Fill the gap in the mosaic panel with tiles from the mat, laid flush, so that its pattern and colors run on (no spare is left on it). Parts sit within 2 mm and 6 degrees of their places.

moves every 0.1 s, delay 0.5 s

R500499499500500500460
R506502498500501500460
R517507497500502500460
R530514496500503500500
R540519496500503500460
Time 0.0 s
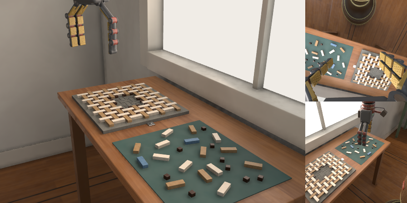C522 R462547459500600500425500566132e399413405

R545523495501504499460
R546525495501505499460
R545527494500505499460
R544528494500504498460
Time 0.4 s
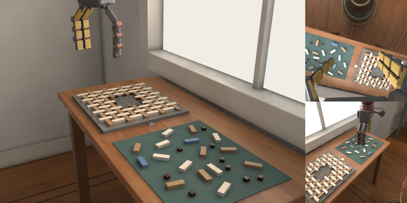C522 R467549459499600500426500567124e402414406

R540530495500504498460
R535531496500505498460
R527531497500505499460
R519528498501504499460
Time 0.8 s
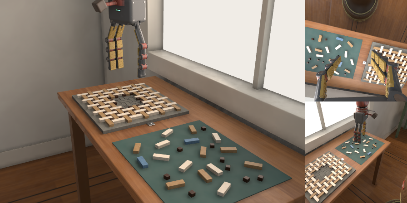C522 R486560458498600500431499572091e418421412

R510523499501503498467
R503518499500502498500
R499511499
hold
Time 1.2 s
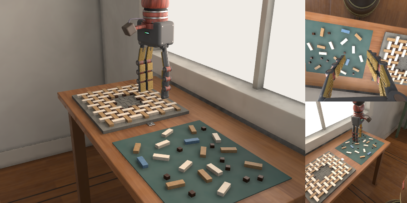C522 R502572456499600500435500576067e434433417

hold
hold
hold
R498498500
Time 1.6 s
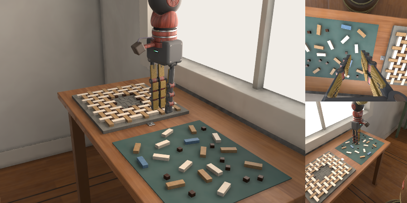C522 R507584455500600500439500579026e441440419

R498497500
R498497500
R498497500
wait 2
R498509500
R498519500
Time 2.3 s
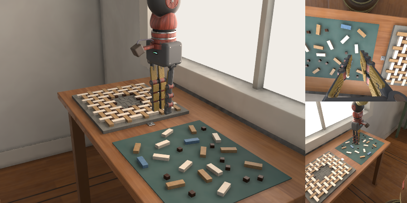C522 R507584455500600500439500579025e441441419

R498524500
R499522500
R499522500
R498522499
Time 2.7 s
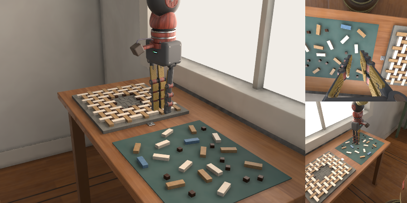C522 R507584456500600500439500579025e441440419

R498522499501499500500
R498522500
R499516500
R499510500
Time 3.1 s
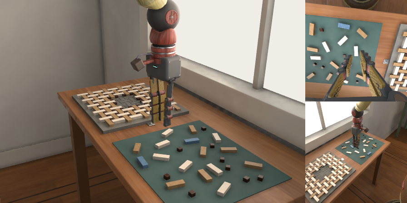C522 R507595456500600500439500579025e445446421

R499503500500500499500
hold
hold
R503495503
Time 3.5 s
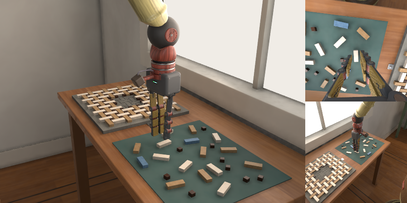C522 R507605456499600501438499579025e449452423

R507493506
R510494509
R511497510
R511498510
